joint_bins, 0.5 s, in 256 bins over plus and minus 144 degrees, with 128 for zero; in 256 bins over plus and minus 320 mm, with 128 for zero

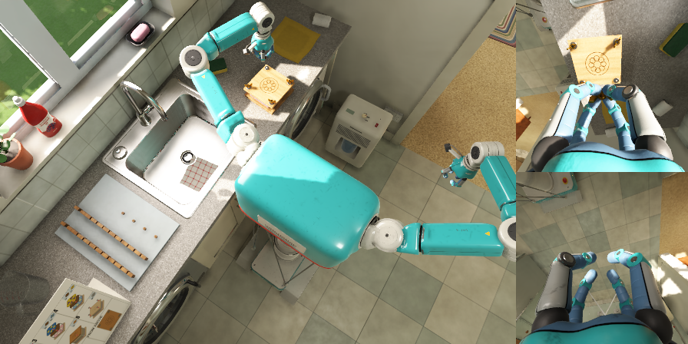R joints 115 85 -116 109 111 -73 96, 418 -384 230, 0 0 -100, 50 -86 0, 26, tips 0 -20 123, 20 0 123, 0 20 123, -20 0 123. L joints 83 91 -72 95 -75 94 150, 430 472 277, 0 0 -100, -60 80 0, 8, tips 0 11 122, 11 0 122, 0 -11 122, -11 0 123. Torso joints 554. Base. Camera -330 -90 1438, 27 23 -93, 58 -81 -3

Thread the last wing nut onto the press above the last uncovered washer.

128 128 128 128 128 128 128 54 128 128 128 128 128 128 128 128 128 128 128 128 122 117 121 110 125 118 135 0 128 128 128 128 128 128 128 128 128 128 128 128 128 128 128 128
